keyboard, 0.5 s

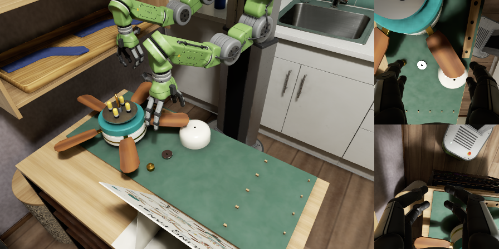R -267 648 1085, 0 100 0, 89 0 -45, 31, tips 18 -24 146, 18 23 146, -18 23 146, -18 -23 146. L -93 636 725, 0 100 0, 59 0 81, 126, tips 19 74 146, 18 -74 147, -18 -74 146, -18 74 146. Base. Camera 786, -2 69 72, 100 3 0

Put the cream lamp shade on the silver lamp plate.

L> d48 f17 w4
